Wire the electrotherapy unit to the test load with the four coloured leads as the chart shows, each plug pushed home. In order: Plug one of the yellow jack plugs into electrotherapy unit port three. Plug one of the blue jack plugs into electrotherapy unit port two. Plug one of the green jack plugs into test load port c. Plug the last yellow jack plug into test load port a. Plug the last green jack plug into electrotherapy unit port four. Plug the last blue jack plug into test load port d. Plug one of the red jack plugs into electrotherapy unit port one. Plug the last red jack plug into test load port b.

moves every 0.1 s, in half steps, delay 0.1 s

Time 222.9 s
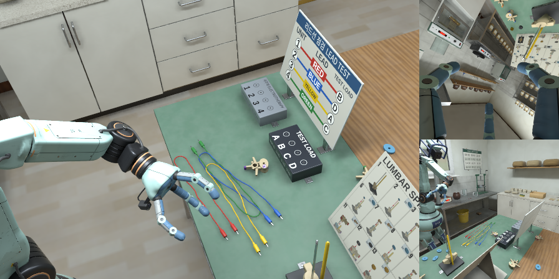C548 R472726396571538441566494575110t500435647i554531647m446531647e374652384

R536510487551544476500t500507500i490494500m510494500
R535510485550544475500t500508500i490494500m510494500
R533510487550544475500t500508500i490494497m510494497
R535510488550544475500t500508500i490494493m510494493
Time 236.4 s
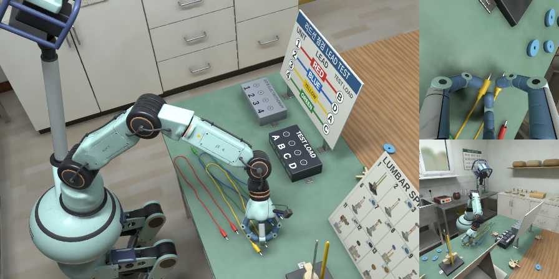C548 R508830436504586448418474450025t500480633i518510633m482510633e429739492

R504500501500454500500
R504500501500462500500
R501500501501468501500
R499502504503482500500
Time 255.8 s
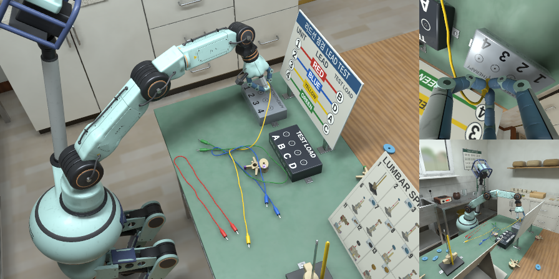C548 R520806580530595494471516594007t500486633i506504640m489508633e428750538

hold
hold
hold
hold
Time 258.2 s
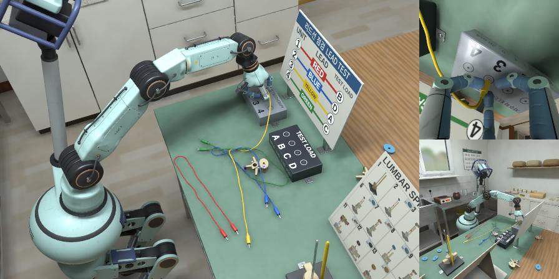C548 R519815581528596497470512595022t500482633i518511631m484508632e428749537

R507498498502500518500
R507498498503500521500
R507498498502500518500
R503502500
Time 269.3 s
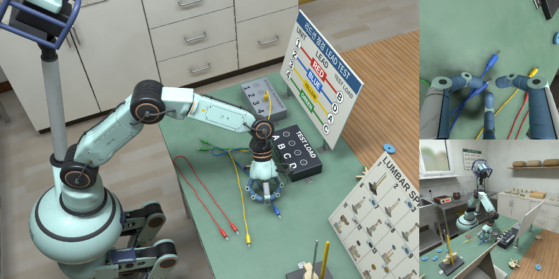C548 R513829471503586448416474453025t500479633i518511632m482511632e431742505

hold
hold
hold
Rt500505500i496497500m504497500
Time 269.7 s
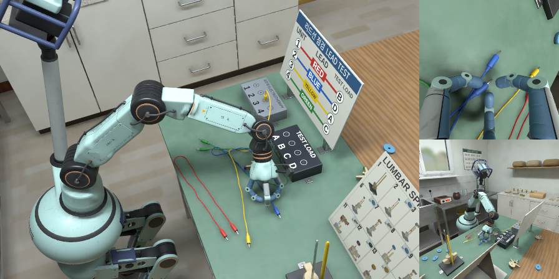C548 R513829471503586448416474453025t500479633i518511632m482511632e431742505

hold
Ri496497500
Rt500504500i496498500m504498500
Rt500504500i496498500m504498500
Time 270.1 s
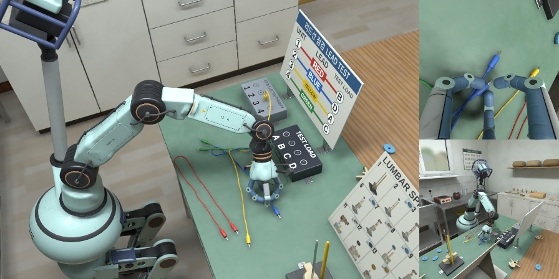C548 R513829471503586448416474453017t500484633i515508633m486508632e431742505

Rt500504500i496498500m504498500
Rt500499500i496498500m500499500
Ri496498500m500499499
Ri496497500
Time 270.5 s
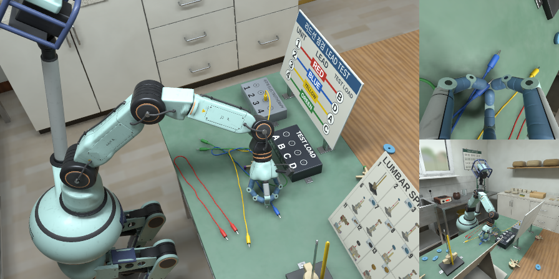C548 R513829471503586448416474453011t500486634i510506633m488508634e431742505

Ri495497500
Ri495497500
Ri495498500
Ri495497500
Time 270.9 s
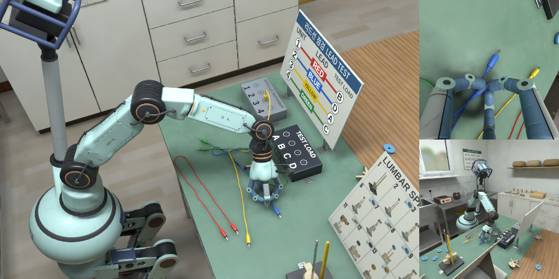C548 R513829471503586448416474453008t500485633i505503633m488507632e431742505

Rt500502499i498499498m502499499
Rt500504497i496497495m505497497
hold
Rt500504498i497498497
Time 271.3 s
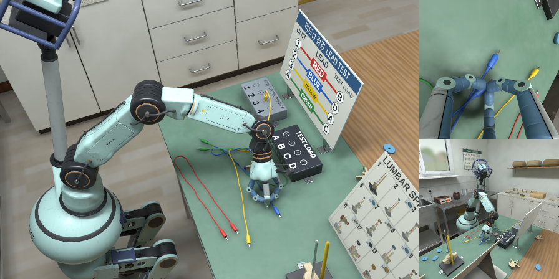C548 R513829471503586448416474453004t500486632i502501632m489507632e431742505

Rt500503499i498500499
Rm502498499
Ri498499499
Rt500502499m502497499
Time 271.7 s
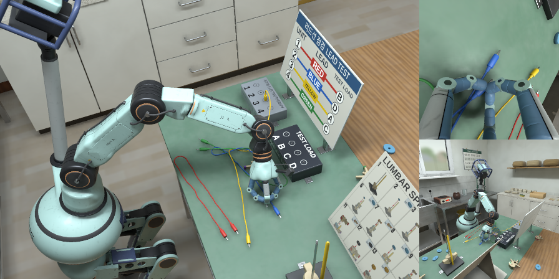C548 R513829471503586448416475453001t500487631i501501630m490507631e431742505

Rm503497498
R499502499500498500500
R492500500500494500500t500499501i502502502m502497501
R484500499500488500500
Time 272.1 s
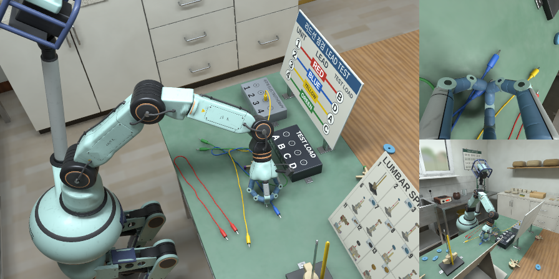C548 R513829471504586449416475452001t500488631i502500630m491507631e431741505

R482500500500486500500m503497501
R479502500501484501500m504497500
R479502500501484501500m505497499
R480502501500486500500t500499501i498500499m503499498
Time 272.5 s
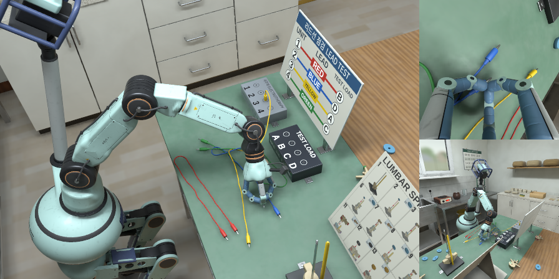C548 R508828471510586450423475442001t500488631i505502633m492504634e425735505

R487504502t500502500i494498496m505497495
Rt500504499i491496494m508496493
Rt500504499i491496494m509495493
R500500500t500503499i491496494
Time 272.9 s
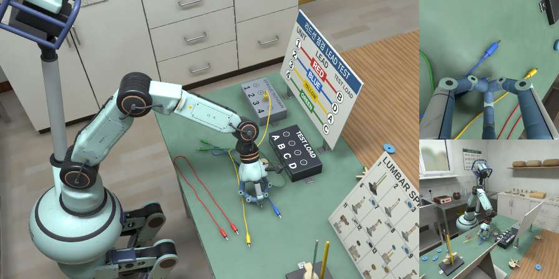C548 R507829471512586450425475439000t500490630i504501632m493503633e423734505

Ri492496494
Rt500503498m508496494
Ri493496494
hold
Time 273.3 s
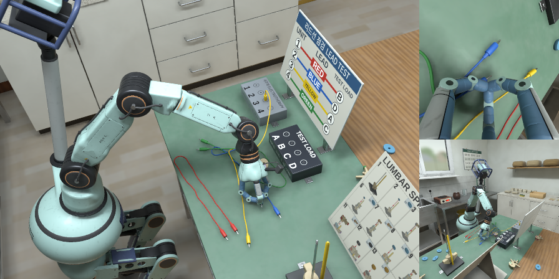C548 R507829471512586450425475439000t500490631i504501632m493503633e423733505

Rm507496494
Rt500500499i497498496m504498495
Rt500494501i507504499m495503498
Rt500489502i515509500m488507500
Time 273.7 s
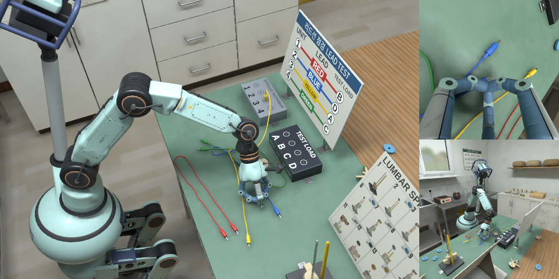C548 R507829471512586450425475439000t500489630i504501631m492503632e423734505

Rt500489503i516509502m488508502
Rt500491502i511507502m491506502
Rt500493503
Ri501501500m499501500
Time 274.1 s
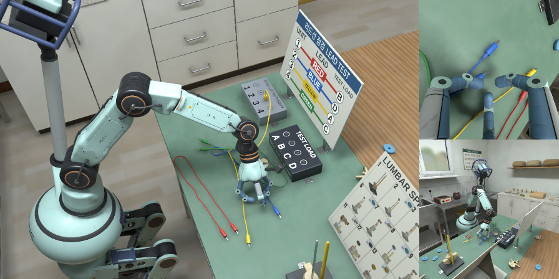C548 R507828471512586450425475439025t500481631i519510632m481510633e423733505

hold
Rt500495504i499500500m501500500
hold
Rt500495504
Rt500496504i499500500m501500500
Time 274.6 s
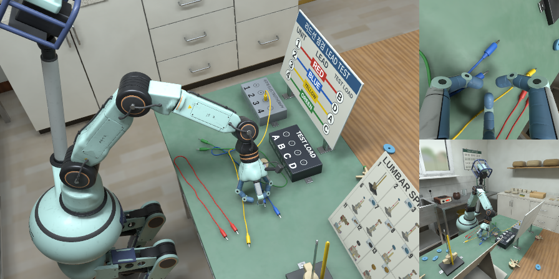C548 R506828471512586450425475439026t500480631i519510633m481510633e423733505

Rt500495505m501500500
hold
hold
hold
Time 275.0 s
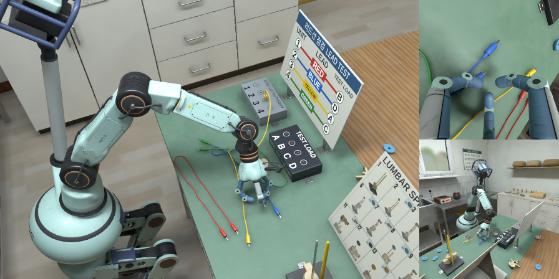C548 R506828471512586450425475439025t500481632i518510632m482510632e423733505

hold
R501498499t500494504
R501488501
R503482508
R504478517t500499500
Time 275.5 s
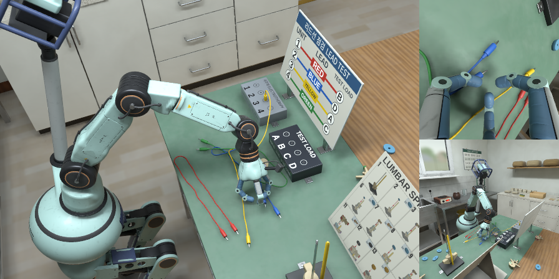C548 R507827471512586450425475439027t500477635i518510632m482510632e422733505

R501476520t500503497
R501478520t500504497
R501486511
Rt500502499
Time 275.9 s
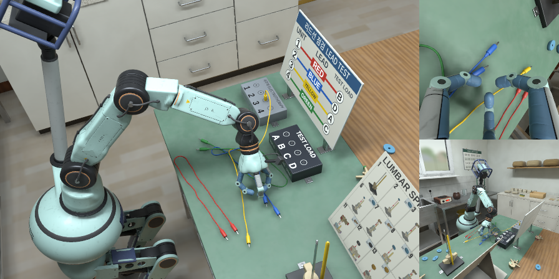C548 R507822475512586450425475439027t500477634i518510632m482510632e421732507

hold
R500500500
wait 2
R515504484500494500500
R531508466500490500500
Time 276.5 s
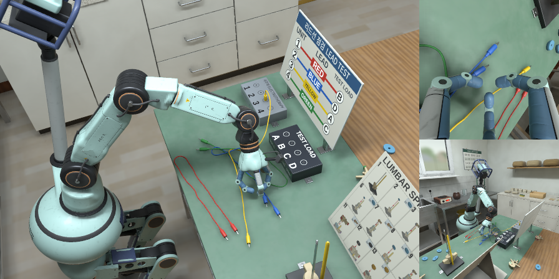C548 R507821475512586450425475439026t500479633i518510632m482510632e421732507

R539514454500486500500
R541516451500484500500
R539518454500484500500
R533520463499486499500
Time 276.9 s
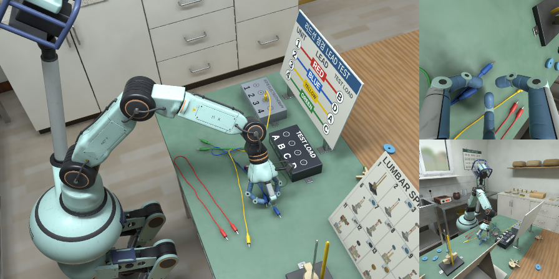C548 R516824466516586452432474431026t500479633i518510632m482510632e426736503

R525522472499488499500
R519524479
R512520487500496500500
R505518494
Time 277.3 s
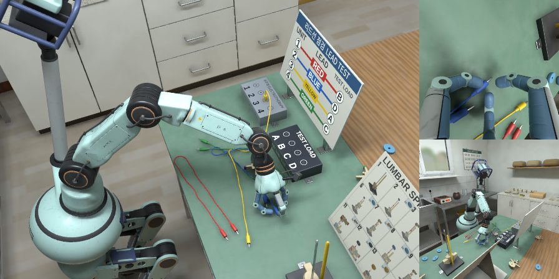C548 R522830460520586453437474426026t500479633i518510632m482510632e431741500

R501510499
hold
hold
R500508500t500504500i496498500m504497500
R500510500
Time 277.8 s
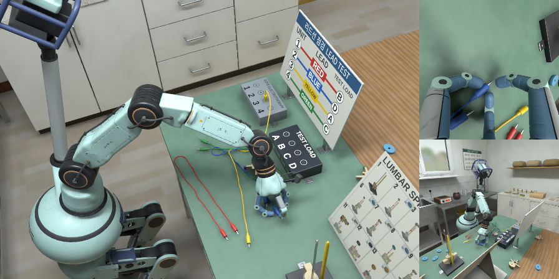C548 R522830460521586453438475426025t500480632i518510632m482511632e431741499

R499510499t500504500i496498500
Rt500504500i496498500m504498500
Rt500503501i496498500m504498501
Rt500503501i496498500
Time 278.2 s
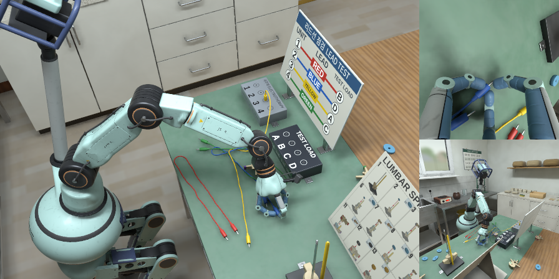C548 R522831460521586453437475426014t500485632i513508633m487508632e431741499

Rt500498501i496497500m499500500
R500506500i496497500
R503500500i496497500
R507492504i495498500
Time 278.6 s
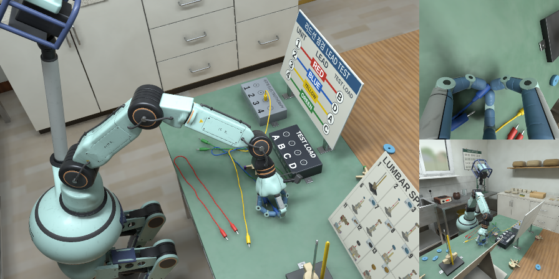C548 R522831460521586453438475426010t500485632i509505633m488508632e431741499

R516492509i495498500
R525496514t500503499i498499498m503498499
R529500515t500507497i495497495m507495496
R528500514t500506500i499499500m504497500
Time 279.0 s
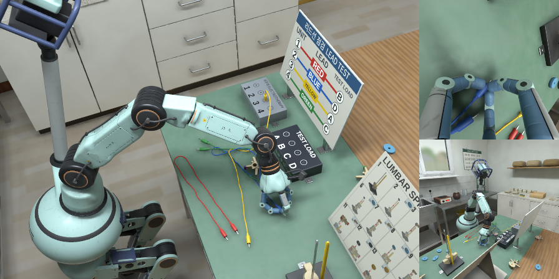C548 R526830462520586453438474426007t500485633i505503632m488508632e433743500

R522502512t500502499i497498499m502498499
R518504510t500505496i494496496m505495496
R510504507t500507493i490494491m509492491
Rt500508494
